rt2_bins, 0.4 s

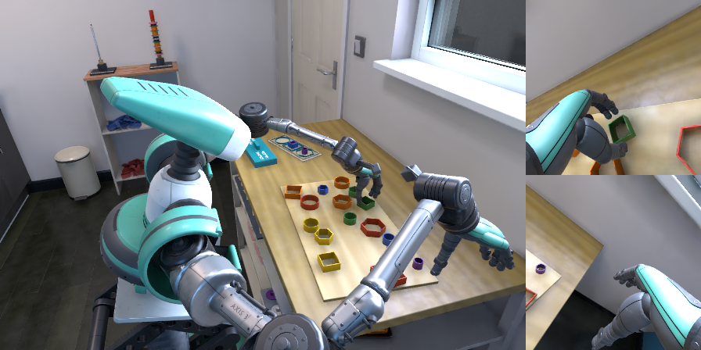R 591 -349 194, 0 0 -100, 100 -1 0, 96, tips 15 -12 123, 21 106 124, 4 106 125, -13 107 122, -28 104 102. L 654 106 46, 0 -1 -100, -94 -35 0, 49, tips 15 -15 124, 24 -79 125, 6 -79 125, -10 -40 66, -22 -39 60. Base. Camera 115 -746 696, 20 84 -50, 97 -25 -5

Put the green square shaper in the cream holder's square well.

0 128 128 128 128 128 128 0 128 128 128 128 128 128 128 128 128 128 128 128 128 128 128 128 128 118 128 128 128 157 128 123 128 127 132 128 128 133 128 128 128 128 128 128 128 128 128 128
